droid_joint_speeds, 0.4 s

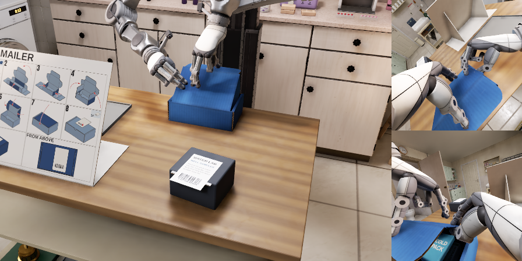R joints 15 31 -49 98 -11 -9 94, 586 -18 911, 17 82 -55, 93 4 36, 5, tips 16 33 133, 23 50 132, 8 60 136, -11 47 60. L joints 68 43 -91 119 39 -70 86, 551 45 939, -18 6 -98, -94 28 18, 103, tips 9 9 133, 25 -111 135, 7 -111 135, -10 -43 71. Torso joints 821. Base. Camera 1654 341 1410, -82 -24 -51, -29 96 1

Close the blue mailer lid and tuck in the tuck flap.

[0.00, 0.00, 0.00, 0.00, 0.00, 0.00, 0.00, 1.00, 0.000, 0.002, 0.003, 0.000, 0.000, 0.000, 0.000, 0.000, 0.000, 0.000, 0.000, 0.000, -0.02, -0.01, -0.01, -0.01, -0.02, 0.01, 0.00, 0.00, -0.001, 0.003, -0.001, 0.000, 0.000, 0.000, 0.000, 0.000, 0.000, 0.000, 0.000, 0.000, 0.000, 0.000, 0.000, 0.000]
